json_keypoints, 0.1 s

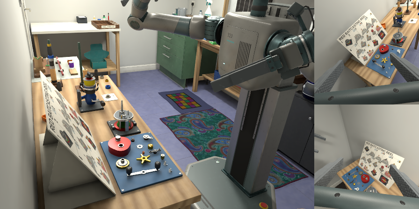R 530 -147 496, 62 66 -42, 65 -73 -20, 128. L 533 385 359, 63 -57 -53, -75 -63 -21, 128. Base. Camera 934 826 575, -41 -79 -45, -90 44 5
{"right": {"points": [455.5, -226.1, 546.9, 481.7, -92.3, 510.9, 577.7, -201.0, 481.2]}, "left": {"points": [457.3, 453.0, 422.6, 477.7, 338.0, 343.6, 588.1, 431.8, 374.3]}, "base": [0.0, 0.0, 0.000]}

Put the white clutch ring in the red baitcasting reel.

{"right": {"points": [448.1, -232.9, 548.3, 474.6, -98.9, 513.2, 570.8, -207.5, 483.6]}, "left": {"points": [450.7, 446.8, 428.1, 471.7, 332.3, 348.6, 581.7, 426.1, 380.4]}, "base": [-27.0, -22.3, -0.015]}
